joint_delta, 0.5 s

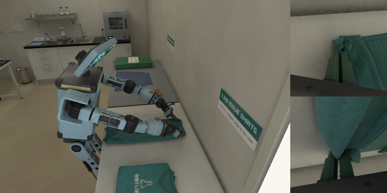R joints 79 7 -94 33 80 -23 8, 715 -92 20, 61 31 -73, -40 92 6, 6. L joints 81 6 -102 29 -95 20 9, 728 109 24, 65 -26 -72, -37 -93 1, 3. Torso joints 495. Base. Camera 369 -1208 1042, 6 86 -50, 100 -8 -3

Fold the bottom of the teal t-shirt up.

R520520476551454482564501 L524524468560452505584499 B500500500
